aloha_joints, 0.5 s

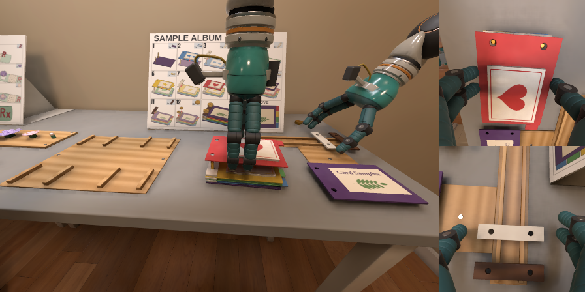R joints 67 73 -63 81 -61 65 -167, 523 -288 32, 6 54 -84, 100 -3 6, 112, tips 0 -65 145, 12 64 146, -12 64 147. L joints 91 23 -69 89 82 -93 -106, 424 -53 57, 0 0 -100, 99 -16 0, 86, tips 0 56 146, 12 -47 147, -12 -48 147. Torso joints 472. Base. Head -3 30. Camera 198 -5 189, 87 -4 -50, -5 -100 0
[1.590, 0.405, -1.200, 1.554, 1.430, -1.626, -1.849, 0.69, 0.000, 0.056, 0.146, 0.012, -0.047, 0.147, -0.012, -0.048, 0.147, 1.168, 1.267, -1.100, 1.406, -1.058, 1.133, -2.914, 0.89, 0.000, -0.065, 0.145, 0.012, 0.064, 0.146, -0.012, 0.064, 0.147, 0.472, 0.000, 0.000, 0.000, -0.052, 0.522]

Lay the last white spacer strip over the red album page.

[1.566, 0.399, -1.217, 1.551, 1.406, -1.605, -1.851, 0.57, 0.000, 0.051, 0.146, 0.012, -0.042, 0.147, -0.012, -0.044, 0.147, 1.156, 1.253, -1.101, 1.385, -1.059, 1.134, -2.942, 0.65, 0.000, -0.051, 0.145, 0.012, 0.046, 0.146, -0.012, 0.050, 0.147, 0.472, 0.000, 0.000, 0.000, -0.052, 0.522]
